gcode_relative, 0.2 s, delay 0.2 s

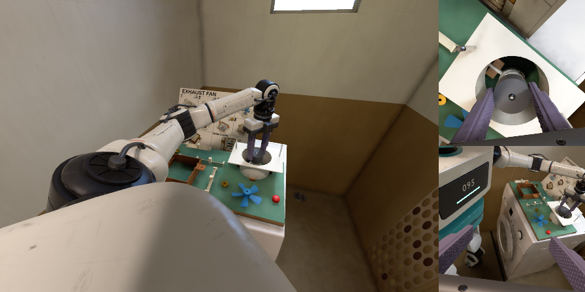R 335 -118 442, -26 77 -58, 92 38 8, 128. L 495 492 104, 0 0 -100, 100 5 0, 56. Base. Head 63 36. Camera 110 78 537, 37 72 -58, 89 -46 0

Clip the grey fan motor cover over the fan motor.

T2 G91 G1 X0.5 Y0.6 Z-10.9 A0.0 B0.0 C0.0 S46.4
